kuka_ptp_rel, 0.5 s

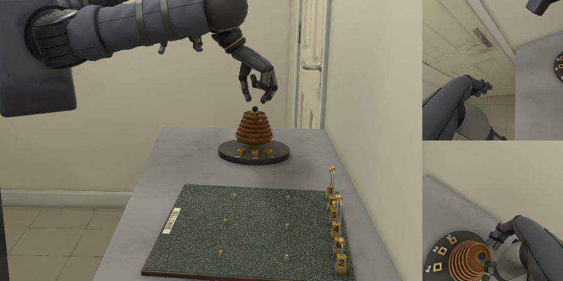R joints 105 36 -106 106 65 -89 106, 564 -173 154, -2 2 -100, 81 -58 -2, 22, tips 14 28 124, 24 65 125, 6 65 125, -10 40 66, -22 39 59. L joints 95 39 -74 122 66 -99 78, 484 105 247, 0 0 -100, -100 0 0, 96, tips 15 12 123, 21 -106 124, 4 -106 125, -13 -107 122, -28 -104 102. Torso joints 694. Base. Camera -248 -1460 491, 45 85 -29, 88 -47 0

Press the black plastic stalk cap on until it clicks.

R: PTP_REL {A1 -1.39, A2 1.06, A3 2.10, A4 -5.87, A5 5.91, A6 2.43, A7 -6.80}
R: GRIP(22.2)
L: PTP_REL {A1 0.01, A2 0.06, A3 0.03, A4 0.10, A5 0.02, A6 -0.02, A7 0.04}
